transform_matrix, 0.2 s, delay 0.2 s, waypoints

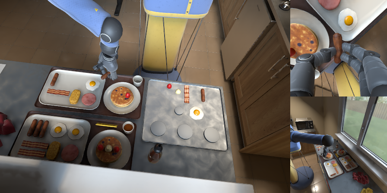R 499 -378 128, -19 -14 -97, -75 -62 24, 10, tips 0 -17 176, 15 16 178, -15 15 177. Base. Camera 1115 -228 938, -51 6 -86, -1 100 7
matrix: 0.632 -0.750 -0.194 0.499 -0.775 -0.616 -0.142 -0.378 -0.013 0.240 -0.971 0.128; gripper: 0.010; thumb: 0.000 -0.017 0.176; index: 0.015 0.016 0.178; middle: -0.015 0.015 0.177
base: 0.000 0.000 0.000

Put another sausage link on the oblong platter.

matrix: 0.832 -0.525 -0.179 0.500 -0.554 -0.789 -0.266 -0.478 -0.002 0.321 -0.947 0.128; gripper: 0.008; thumb: 0.000 -0.016 0.176; index: 0.015 0.014 0.177; middle: -0.015 0.014 0.177
